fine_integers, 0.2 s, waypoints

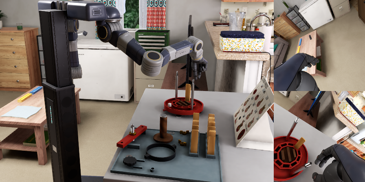R 515 -423 245, 4 -3 -100, 91 42 2, 20, tips 15 29 124, 23 64 126, 6 64 126, -10 40 66, -21 39 60. L 238 449 255, 0 -9 -100, -48 -87 8, 96, tips 15 12 123, 21 -106 124, 4 -106 125, -13 -107 122, -28 -104 102. Base. Camera -802 -1464 715, 61 72 -32, 76 -65 -1
51542,-42280,24542,16621,26063,-62,1976,1490,2948,12447,2340,6413,12568,619,6436,12584,-982,4034,6619,-2131,3871,5989,23780,44891,25495,29556,-7511,288,9600,1509,1202,12308,2107,-10567,12423,401,-10620,12530,-1251,-10690,12154,-2812,-10438,10221,0,0,0

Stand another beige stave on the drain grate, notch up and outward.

48608,-46541,23684,15966,26292,-204,1986,1497,3001,12448,2338,6418,12566,616,6458,12583,-990,4013,6540,-2110,3859,6002,23788,44913,25488,29545,-7508,268,9600,1509,1199,12309,2107,-10566,12423,401,-10619,12530,-1251,-10690,12154,-2812,-10438,10222,1,10,-1
